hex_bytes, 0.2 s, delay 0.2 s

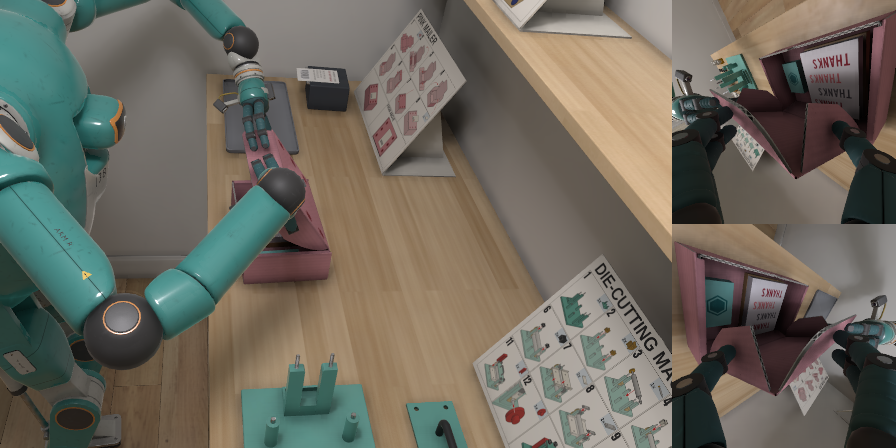R -15 722 980, -3 61 79, -49 -70 52, 108, tips 0 -63 145, 12 62 147, -12 62 146. L -46 725 1131, 32 60 -73, 23 70 68, 109, tips 0 63 145, 12 -63 146, -12 -62 147. Base. Camera 1723, 8 62 78, 99 -13 0

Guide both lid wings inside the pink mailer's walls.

8C77D885B8F180E6B22938008008008008008008008008008CE83B85F7037E6952273800800800800800800800800800800800800
